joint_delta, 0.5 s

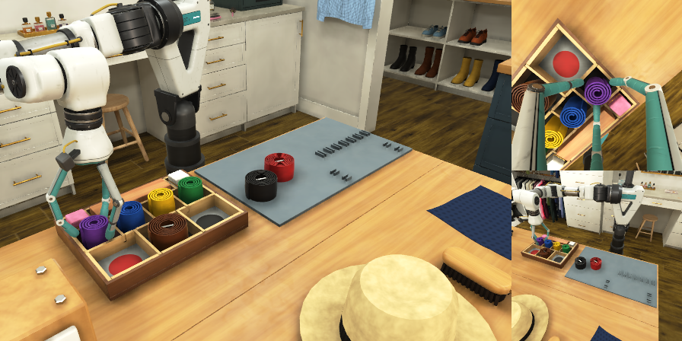R joints 107 103 -95 99 -98 99 -4, 332 -615 55, -2 -11 -99, -100 2 1, 58, tips 0 -36 199, 31 17 199, -30 17 199. Torso joints 329. Base. Camera 937 -999 543, -47 73 -49, 84 54 -1

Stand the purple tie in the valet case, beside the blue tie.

R499500500500500500500529t500487501i511507501m487508500 B500500500
